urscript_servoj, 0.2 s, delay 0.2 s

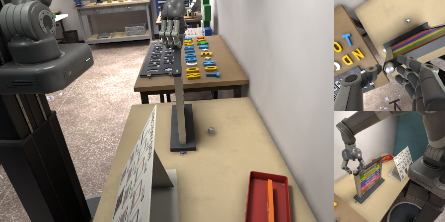R joints -87 42 -56 101 20 70 109, 436 397 341, 0 0 -100, -38 -93 0, 39, tips 0 -32 176, 30 29 178, 0 30 178, -30 29 178. Torso joints 892. Base. Camera 607 -716 623, -19 86 -48, 98 17 -9
servoj([-1.5228, 0.7268, -0.9739, 1.7629, 0.3538, 1.2235, 1.9111])
rq_move(190)
set_thumb([0.000, -0.032, 0.176])
set_index([0.030, 0.029, 0.178])
set_middle([0.000, 0.030, 0.178])
set_ring([-0.030, 0.029, 0.178])
set_torso([0.892])
set_base([0.000, 0.000, 0.0000])

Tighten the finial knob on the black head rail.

servoj([-1.3850, 0.6174, -0.7575, 1.7663, 0.2020, 1.1302, 1.1915])
rq_move(191)
set_ring([-0.030, 0.030, 0.178])
set_base([0.000, 0.000, -0.0001])
